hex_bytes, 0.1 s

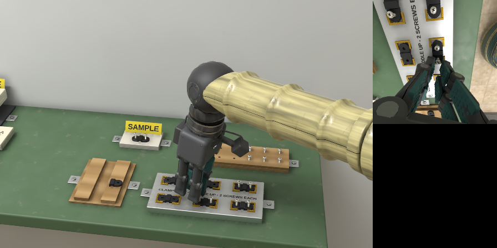R 11 686 851, -15 99 8, -50 0 -86, 12. Camera 1533, 0 54 84, 100 0 0

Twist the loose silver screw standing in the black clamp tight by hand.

80682F7FA79D8025D3E3C
